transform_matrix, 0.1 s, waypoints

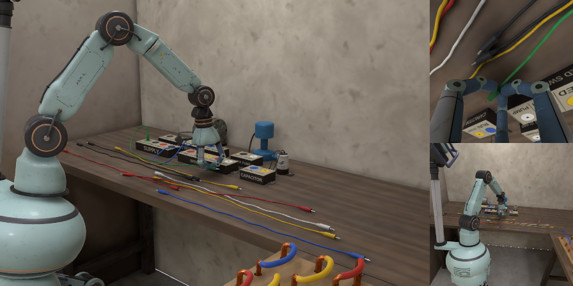R 423 -231 28, 3 -10 -99, 94 33 0, 6, tips 0 -16 132, 5 5 131, -8 7 131. Base. Camera -760 -1315 560, 72 64 -26, 66 -75 -1
matrix: -0.331 0.943 0.032 0.423 0.938 0.333 -0.095 -0.231 -0.101 -0.002 -0.995 0.028; gripper: 0.006; thumb: 0.000 -0.016 0.132; index: 0.005 0.005 0.131; middle: -0.008 0.007 0.131
base: 0.000 0.000 0.000

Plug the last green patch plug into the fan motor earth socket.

matrix: -0.331 0.943 0.032 0.423 0.938 0.333 -0.095 -0.221 -0.100 -0.002 -0.995 0.072; gripper: 0.000; thumb: 0.000 -0.009 0.129; index: 0.000 0.000 0.126; middle: -0.003 0.001 0.127
